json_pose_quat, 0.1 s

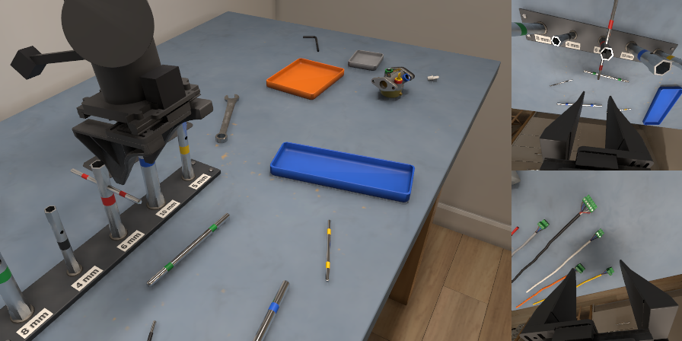R 398 -294 117, -2 1 -100, 2 100 1, 75. L 274 131 148, 14 2 -99, -5 100 1, 40. Camera 618 -97 428, -49 63 -60, 80 60 -3
{"right": {"position": [0.398, -0.294, 0.117], "rotation": [0.011, -0.010, -1.000, -0.003], "gripper": 0.075}, "left": {"position": [0.274, 0.131, 0.148], "rotation": [0.070, -0.025, 0.997, 0.009], "gripper": 0.040}}

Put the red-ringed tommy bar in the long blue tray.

{"left": {"position": [0.274, 0.131, 0.144], "rotation": [0.077, -0.027, 0.997, 0.009], "gripper": 0.027}}
